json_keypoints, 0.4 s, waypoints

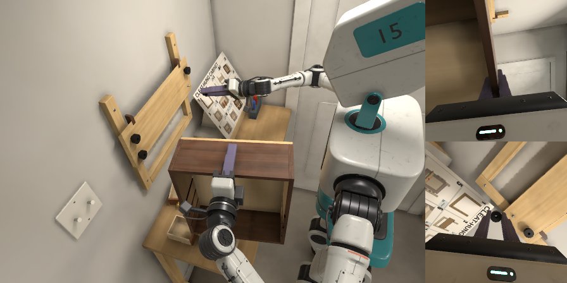R 678 -200 355, 97 9 -21, 11 61 78, 30. L 376 203 494, 26 -97 0, 1 0 100, 12. Base. Camera 156 656 1040, 37 -60 -70, -90 -42 -11
{"right": {"points": [561.1, -210.9, 380.5, 674.9, -214.9, 335.4, 680.5, -184.5, 374.1]}, "left": {"points": [345.2, 318.9, 494.3, 376.4, 203.0, 510.0, 376.2, 203.0, 478.0]}, "base": [0.0, 0.0, 0.000]}

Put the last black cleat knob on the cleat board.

{"right": {"points": [567.3, -191.7, 402.0, 685.9, -188.7, 381.4, 685.2, -170.4, 389.6]}, "left": {"points": [343.9, 318.4, 497.0, 375.0, 202.6, 507.7, 375.0, 202.4, 487.7]}}
